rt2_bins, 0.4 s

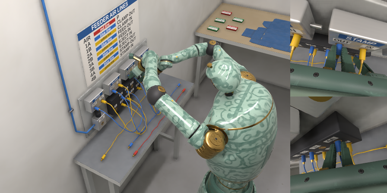R 679 -138 154, 66 36 -66, -1 -87 -49, 13. L 679 -45 254, 65 -1 -76, 0 -100 1, 13. Base. Camera -121 1106 1311, 40 -64 -66, -86 -51 -3

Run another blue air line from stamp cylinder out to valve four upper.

0 123 128 129 128 132 130 255 123 128 129 127 133 127 255 128 128 128
